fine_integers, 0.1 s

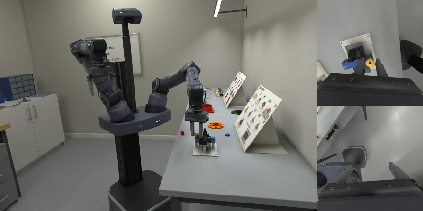R 270 -344 328, 0 0 -100, 0 -100 0, 110. L 596 -14 83, 0 0 -100, -95 -32 0, 33. Base. Camera 1302 -805 511, -76 60 -25, 63 78 -6
26960,-34358,32827,-31403,-1,38,11000,59599,-1397,8277,25467,-18374,-53,3283,0,0,0

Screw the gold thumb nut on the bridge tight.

26947,-34388,32827,-31414,-2,29,11000,59614,-1380,8344,29214,-11531,-68,3337,2,15,-4
